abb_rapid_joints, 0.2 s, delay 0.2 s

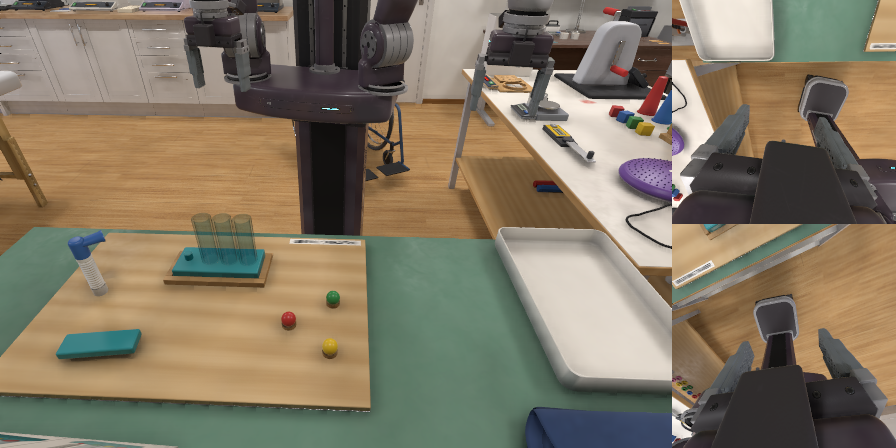R joints -15 -4 11 121 0 53 15, 323 -116 1127, 1 0 -100, 0 -100 0, 94. L joints 46 18 -7 114 0 55 -46, 303 448 1119, 1 0 -100, 0 -100 0, 94. Torso joints 748. Base. Camera 1069 310 1355, -79 -19 -58, -23 97 0
T_ROB_R: MoveAbsJ [-14.6,-4.3,10.7,120.6,-0.1,53.0,14.6], vmax, fine, tool0;
T_ROB_R: g_MoveTo 94.0;
T_ROB_L: MoveAbsJ [45.9,18.5,-6.9,113.8,0.1,54.7,-45.9], vmax, fine, tool0;
T_ROB_L: g_MoveTo 94.0;
Set_torso [748.5];
Set_base [0.0,0.0,0.0];

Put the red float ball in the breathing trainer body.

T_ROB_R: MoveAbsJ [-14.8,-4.3,10.7,120.6,-0.1,53.0,14.9], vmax, fine, tool0;
T_ROB_L: MoveAbsJ [46.0,18.6,-6.9,113.7,0.1,54.7,-46.1], vmax, fine, tool0;
Set_base [86.0,-37.3,4.8];
